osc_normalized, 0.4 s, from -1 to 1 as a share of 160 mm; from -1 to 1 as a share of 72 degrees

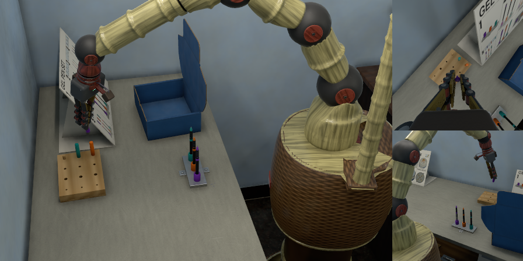R 781 29 224, 21 -17 -96, -53 -85 3, 12. Base. Camera 367 1310 1193, 5 -79 -61, -100 -6 0

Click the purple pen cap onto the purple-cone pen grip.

[-0.385, 0.061, 0.286, -0.010, -0.037, 0.365, 1.00, 0.000, 0.000, 0.000]
